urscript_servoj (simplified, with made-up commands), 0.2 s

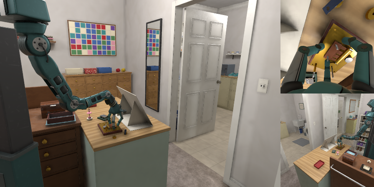R joints 19 19 77 -20 -61 -148, 515 -183 39, -1 0 -100, -69 73 0, 66, tips 0 -17 153, 46 27 152, -46 27 152. Torso joints 813. Base. Camera -525 -694 545, 93 29 -23, 30 -96 1
servoj([0.3266, 0.3345, 1.3427, -0.3530, -1.0689, -2.5851])
rq_move(141)
set_thumb([0.000, -0.017, 0.153])
set_index([0.046, 0.027, 0.152])
set_middle([-0.046, 0.027, 0.152])
set_torso([0.813])
set_base([0.000, 0.000, 0.0000])

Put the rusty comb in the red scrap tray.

servoj([0.3264, 0.3337, 1.3434, -0.3539, -1.0674, -2.5838])
rq_move(142)
set_thumb([0.000, -0.018, 0.153])
set_index([0.043, 0.025, 0.152])
set_middle([-0.044, 0.025, 0.152])
set_base([0.000, 0.000, -0.0001])
